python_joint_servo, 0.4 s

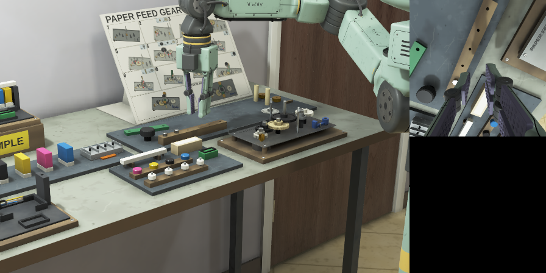R joints 31 110 -82 100 -68 94 136, 677 182 90, -2 0 -100, -91 -42 2, 22. Torso joints 552. Base. Camera -505 1156 570, 72 -61 -34, -64 -77 1
arm.servo_j([0.547, 1.928, -1.439, 1.743, -1.181, 1.639, 2.375])
arm.gripper.move(0.022)
torso.move(0.552)
base.move(0.000, 0.000, 0.000)

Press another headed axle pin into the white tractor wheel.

arm.servo_j([0.413, 1.899, -1.509, 1.619, -1.234, 1.612, 2.367])
